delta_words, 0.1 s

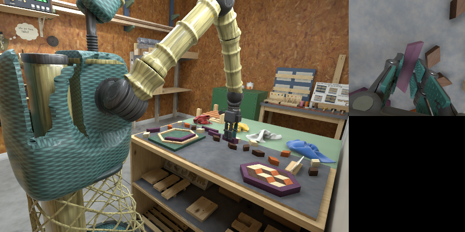R 336 392 1035, 0 100 -1, 79 1 62, 23. Base. Camera 508, 1 27 96, 100 -4 0

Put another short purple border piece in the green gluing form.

R left 47 away 46 cw 3 close 10 B500500500
